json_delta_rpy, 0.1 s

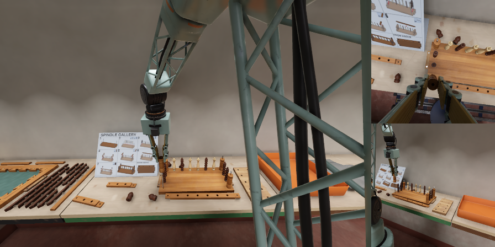R 635 99 1089, 11 -4 -99, -33 -94 0, 25. Base. Head -21 20. Camera 67 176 1482, 88 -34 -34, -36 -93 0

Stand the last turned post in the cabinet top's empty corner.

{"arm": {"position": {"x": 0.6, "y": 0.3, "z": -1.9}, "grip": 0.00}}
